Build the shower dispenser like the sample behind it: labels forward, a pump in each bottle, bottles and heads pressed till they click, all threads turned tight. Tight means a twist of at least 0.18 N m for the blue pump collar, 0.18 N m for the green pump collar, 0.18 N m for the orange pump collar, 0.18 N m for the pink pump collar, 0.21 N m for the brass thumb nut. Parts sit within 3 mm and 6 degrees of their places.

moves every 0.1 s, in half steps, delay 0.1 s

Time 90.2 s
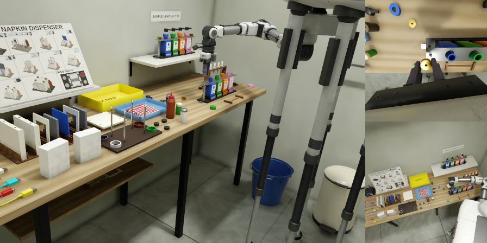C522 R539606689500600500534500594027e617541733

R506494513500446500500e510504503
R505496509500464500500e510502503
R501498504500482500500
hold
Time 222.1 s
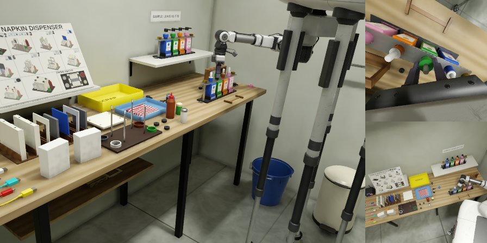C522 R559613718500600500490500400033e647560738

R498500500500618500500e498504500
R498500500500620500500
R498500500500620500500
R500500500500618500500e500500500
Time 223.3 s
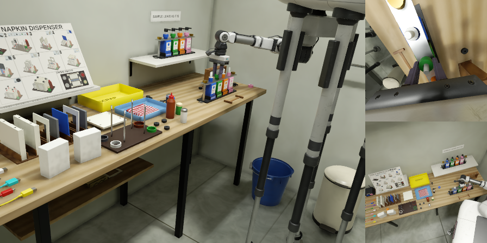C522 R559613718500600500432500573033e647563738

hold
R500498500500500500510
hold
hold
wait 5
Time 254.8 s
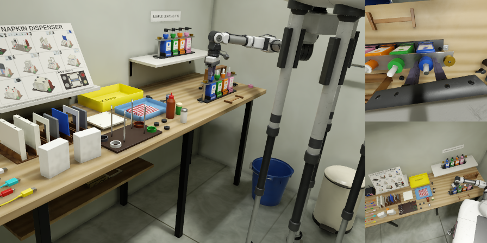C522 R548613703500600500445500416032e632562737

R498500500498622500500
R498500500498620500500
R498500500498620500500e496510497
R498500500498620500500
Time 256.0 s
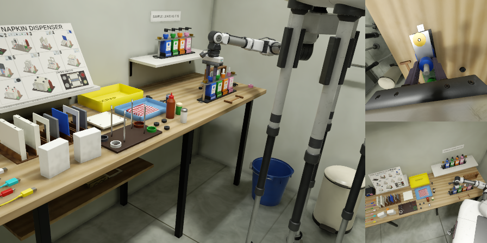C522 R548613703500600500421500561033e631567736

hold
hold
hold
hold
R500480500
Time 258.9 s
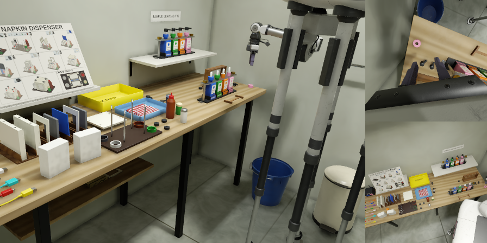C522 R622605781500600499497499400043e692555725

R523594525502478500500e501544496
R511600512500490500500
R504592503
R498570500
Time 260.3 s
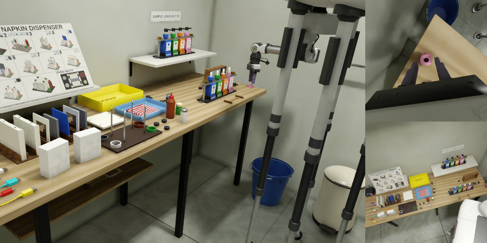C522 R628636788501600501517500401043e692571723

R500528500
R500522500
R500512500
hold
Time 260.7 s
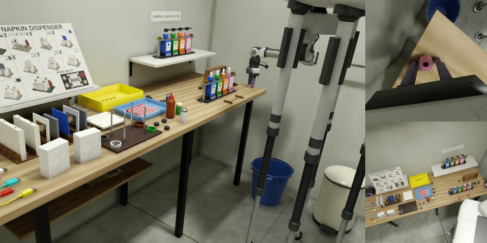C522 R628643788501600500517500401046e691575723

hold
R500498500500500500460
R500500500500500500460
R500500500500500500460
R500500500500500500460
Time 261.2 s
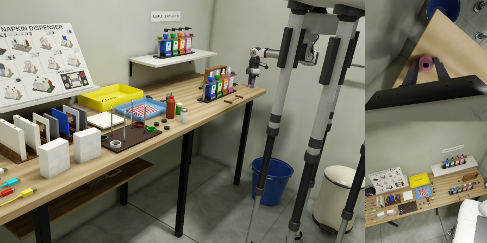C522 R628643788501600501517500401034e691575723

hold
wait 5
R500480500
R500454500500498500500
R498424498500494500500
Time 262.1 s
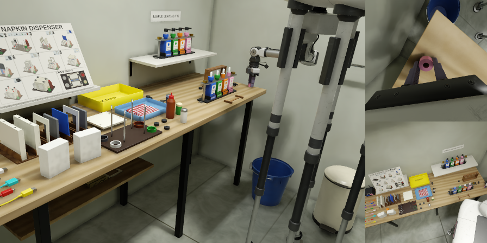C522 R628640788501600501517501401033e691574723

R491404491500488500500e507452507
R478398481500470500500e505448507
R464408469500448500500e499452508
R453432457498432500500e493464509
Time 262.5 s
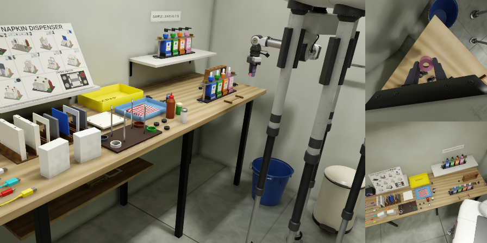C522 R625621785500600501532501405033e692566724

R446452452498424500500e488470511
R444466452500422500500
R446472452500422500500
R446476452498420500500
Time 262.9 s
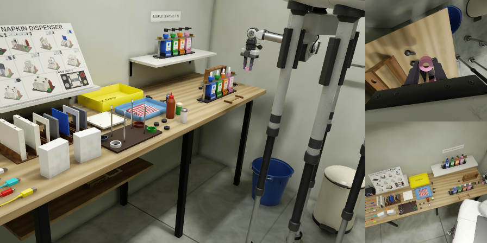C522 R612610774500600501581500442033e689559727

R444476452498420500500e474486515
R444476452500422500500e476480513
R444476452500422500500e472484514
R446476452500420500500e472486514
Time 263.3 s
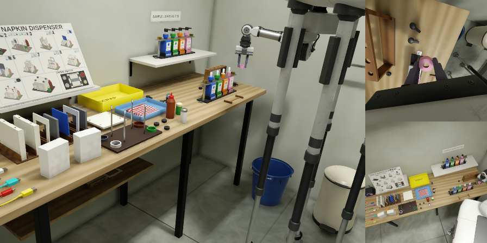C522 R602605765500600501599500489033e685556729

R446476452500420500500e466486515
R446474452500422500500
R446474452500422500500
R448478454498424500500
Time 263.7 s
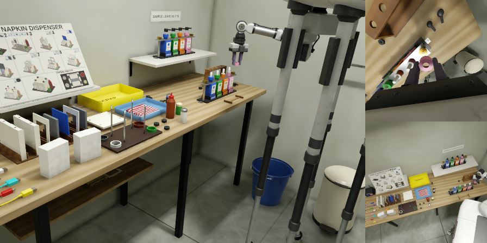C522 R589600754500600501586499552033e676553733

R453478459498432500500e460486513
R464484469500448500500
R477488479500466500500
R489494490500484500500
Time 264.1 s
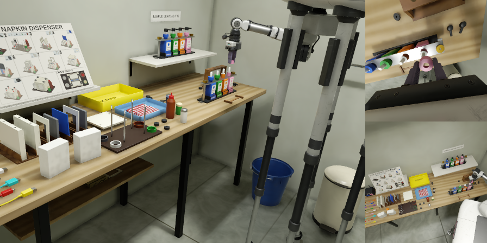C522 R582596747501600501561499579033e670551735

hold
R500500500500500502500
R500500500
hold
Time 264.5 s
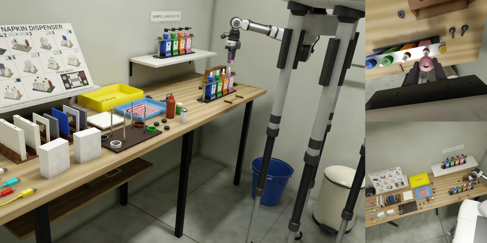C522 R581596747500600500557500582033e669551735

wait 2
R500514502
R500526502
R498538502
R500544500500500498500
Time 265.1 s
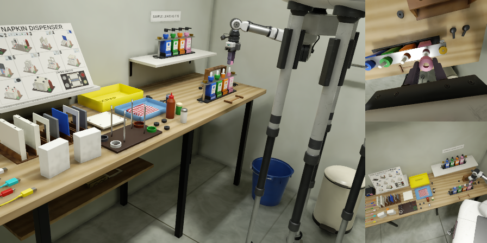C522 R581599747500600500557500582033e670554735

R500544500e498518500
R500540500500500500500e504512499
R500530500
R500522500
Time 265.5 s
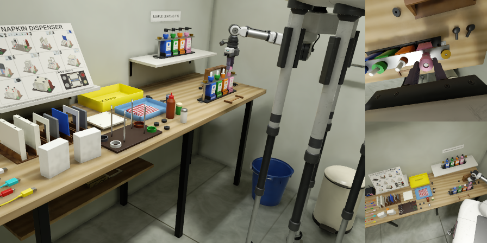C522 R581607747501600500557499582033e670556735

R500510500
R500508500
R500506500
R500510500
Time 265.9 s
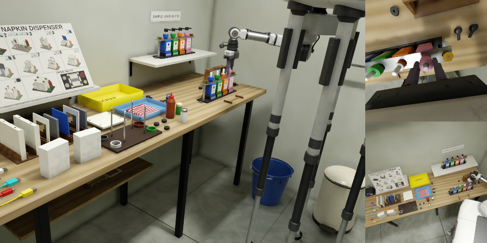C522 R581610747501600500557499582033e670558735

hold
hold
R500506502
R500504502
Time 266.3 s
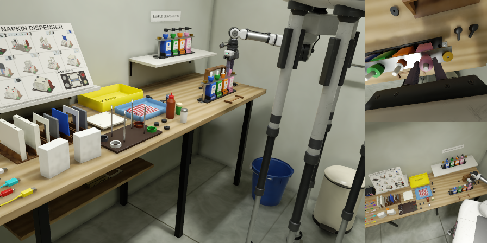C522 R581610747501600500557500582033e670558735

hold
R498504500
hold
R498504498
R500504498
R503504496
R502504498
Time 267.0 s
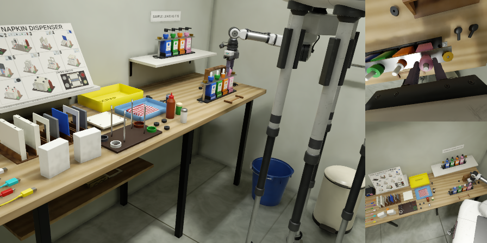C522 R581610747501600500557499582033e670558735

R502502500
R502500502
R501500504
R499500504
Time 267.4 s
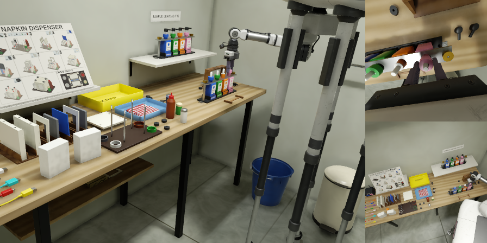C522 R581611747501600500557499582033e670559735

R498500502
R498502502
R500504500
R500504500
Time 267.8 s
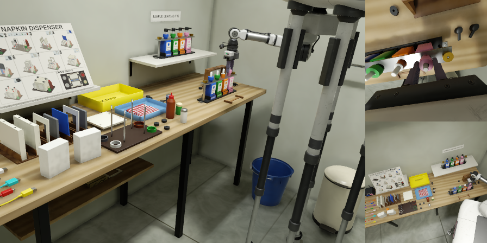C522 R581611747501600500557500582033e670559735

hold
hold
hold
R500502500
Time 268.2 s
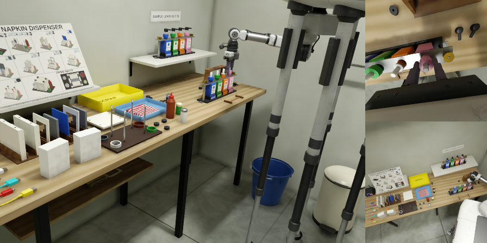C522 R581612747501600500557500582033e670559735

R500506500500504500500
R500506500500528500500
R500506500500558500500
R500506500500590500500e498502500
R500506500500610500500
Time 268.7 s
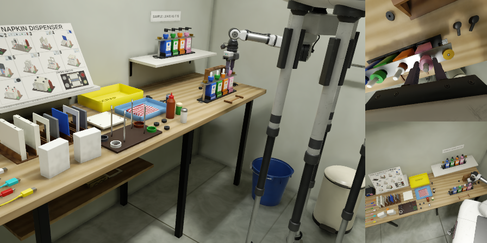C522 R581612747500600500578500563033e670560735

R500506500500618500500
R500506500500620500500e498508500
R500506500500620500500
R502506500500620498500
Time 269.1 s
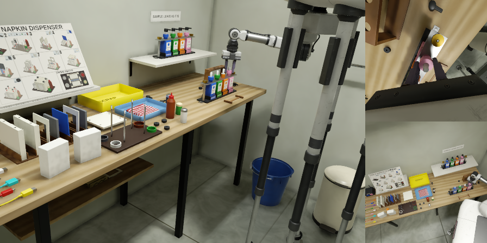C522 R581612747500600500600500494033e670561735

R502506500500622498500e498510500
R502506500500622500500
R502506500500620500500e502510498
R502506500500620498500
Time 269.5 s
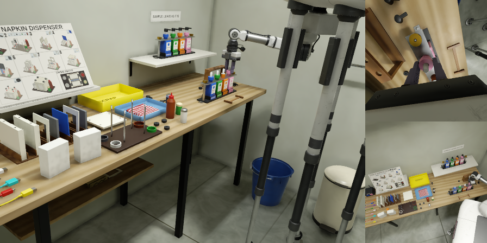C522 R580612747500600500551500414033e669563735

R502506500500622498500
R502506500500622500500e500512498
R502506500500620500500
R502506500500620500500
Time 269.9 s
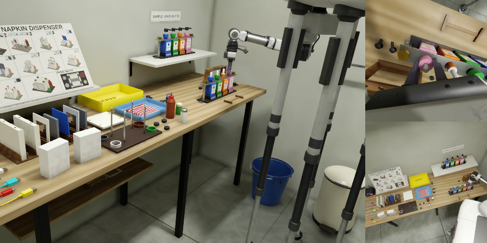C522 R580612747500600500468500405033e669566734

R502506500500620500500e500500500
R502506500500620498500e506474503
R502506498500622500500
R502506498500622500500e504502499
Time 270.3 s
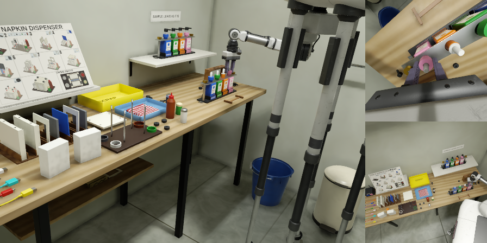C522 R581612747500600500412501453033e669564734

R502506498498620500500
R502506498498620500500e500514498
R502506500500620500500
R500506498500618500500e500514498
